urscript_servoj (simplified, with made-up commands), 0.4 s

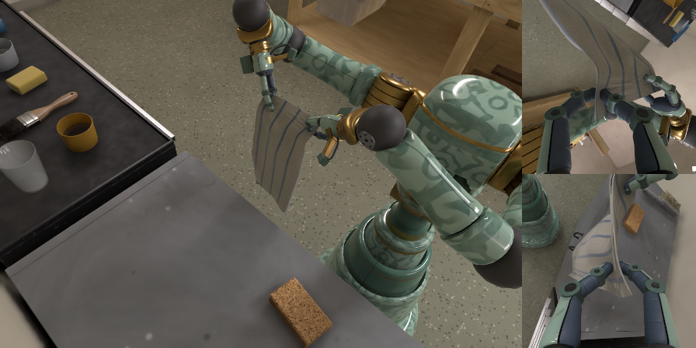R joints 121 87 -72 104 132 -98 4, 307 -287 1165, 25 61 -75, 78 32 53, 1, tips 0 -1 96, 0 11 97. L joints 108 4 -67 91 -68 62 24, 306 -199 1167, -14 -76 -63, 44 -62 65, 0, tips 0 -4 95, 0 -14 96. Torso joints 338. Camera 738 66 1651, -47 -41 -78, -69 72 4
right: servoj([2.1032, 1.5116, -1.2588, 1.8112, 2.3059, -1.7040, 0.0717])
right: rq_move(252)
right: set_thumb([0.000, -0.001, 0.096])
right: set_index([0.000, 0.011, 0.097])
left: servoj([1.8936, 0.0754, -1.1774, 1.5818, -1.1933, 1.0866, 0.4236])
left: rq_move(255)
left: set_thumb([0.000, -0.004, 0.095])
left: set_index([0.000, -0.014, 0.096])
set_torso([0.338])

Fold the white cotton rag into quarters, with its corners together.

right: servoj([2.0630, 1.5532, -1.2807, 1.8547, 2.2959, -1.6552, 0.0322])
right: rq_move(255)
right: set_thumb([0.000, 0.014, 0.086])
right: set_index([0.000, -0.017, 0.081])
left: servoj([1.8553, 0.0876, -1.2062, 1.6183, -1.2246, 1.0538, 0.4229])
left: set_thumb([0.000, -0.017, 0.086])
left: set_index([0.000, 0.008, 0.085])
